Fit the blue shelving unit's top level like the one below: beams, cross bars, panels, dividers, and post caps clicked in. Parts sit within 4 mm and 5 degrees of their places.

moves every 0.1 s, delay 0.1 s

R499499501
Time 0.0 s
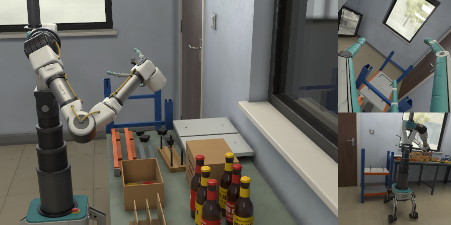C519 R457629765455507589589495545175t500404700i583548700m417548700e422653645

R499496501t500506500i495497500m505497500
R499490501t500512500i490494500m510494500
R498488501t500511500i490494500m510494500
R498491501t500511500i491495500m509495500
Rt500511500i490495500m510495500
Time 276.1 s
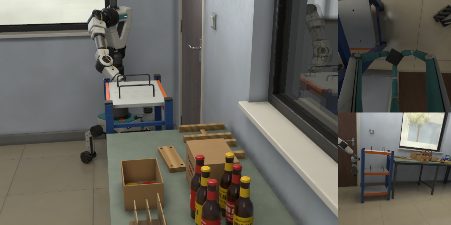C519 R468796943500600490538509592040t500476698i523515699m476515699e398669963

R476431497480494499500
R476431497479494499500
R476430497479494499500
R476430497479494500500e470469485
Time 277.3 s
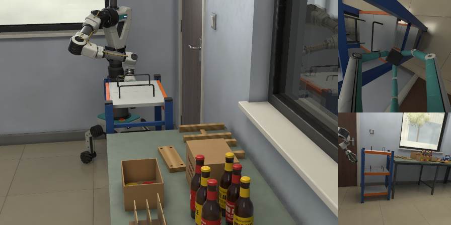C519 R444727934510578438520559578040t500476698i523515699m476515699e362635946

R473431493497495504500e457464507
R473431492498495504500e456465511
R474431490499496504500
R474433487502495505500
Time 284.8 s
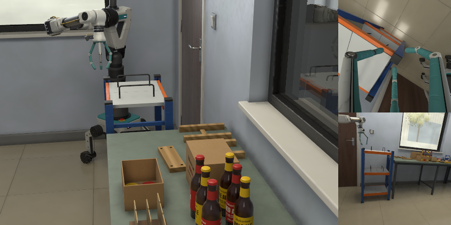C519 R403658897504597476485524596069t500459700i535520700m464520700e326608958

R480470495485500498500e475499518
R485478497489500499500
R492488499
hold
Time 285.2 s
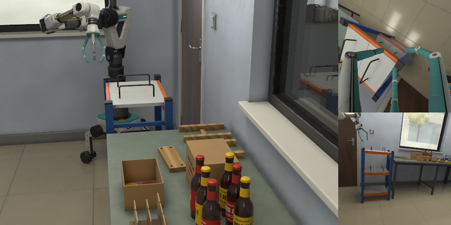C519 R396647893506591458486542589069t500459700i535520700m464520700e318607965

R499498501
hold
hold
hold
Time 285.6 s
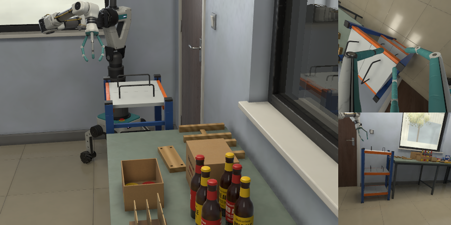C519 R395645893506590456486544589069t500459700i535520700m464520700e317607966

hold
hold
hold
hold
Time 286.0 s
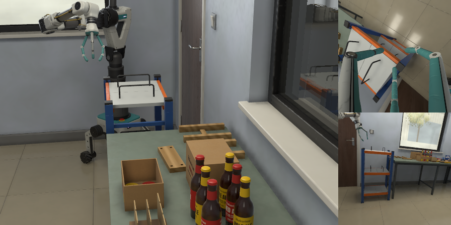C519 R395645893506590456486544589069t500459700i535520700m464520700e317607966

done
